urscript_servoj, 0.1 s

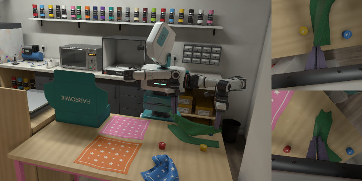R joints 104 -7 -83 101 -84 90 -106, 297 131 141, 14 9 -99, -58 81 0, 4. L joints 118 71 -106 101 -79 98 -60, 425 399 141, 0 0 -100, -100 0 0, 3. Torso joints 318. Base. Camera 1704 224 747, -92 -24 -32, -27 96 4
servoj([1.8219, -0.1298, -1.4506, 1.7669, -1.4732, 1.5639, -1.8463]) # right
rq_move(246) # right
servoj([2.0578, 1.2375, -1.8564, 1.7643, -1.3860, 1.7182, -1.0511]) # left
rq_move(248) # left
set_torso([0.318])
set_base([0.000, 0.000, 0.0000])

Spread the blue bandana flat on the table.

servoj([1.8022, -0.0891, -1.4713, 1.7755, -1.4904, 1.5530, -1.8824]) # right
rq_move(242) # right
servoj([2.0332, 1.2107, -1.8608, 1.7501, -1.3903, 1.6884, -1.0422]) # left
rq_move(253) # left
